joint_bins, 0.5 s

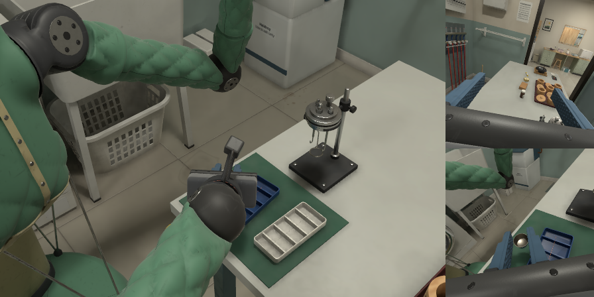R joints 90 28 -95 121 -56 31 -42, 510 203 72, -34 81 -47, 92 39 0, 24. L joints 25 50 43 132 -108 83 9, 538 570 391, 98 -20 -7, -20 -98 0, 110. Torso joints 482. Camera 805 -330 698, -36 63 -68, 88 48 -2

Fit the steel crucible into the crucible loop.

104 92 162 48 167 219 54 53 127 127 129 129 128 128 128 255 130
